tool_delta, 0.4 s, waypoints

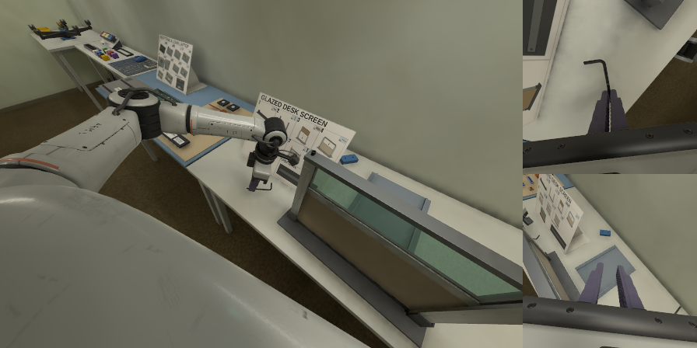R 438 173 156, 2 75 66, 99 -8 6, 27. L -33 526 379, -25 97 3, -8 1 -100, 4. Base. Head 28 50. Camera 584, 0 77 64, 100 0 0

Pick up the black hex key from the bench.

R530483460509502467500 L517491432497508507496 B500500500 E500500
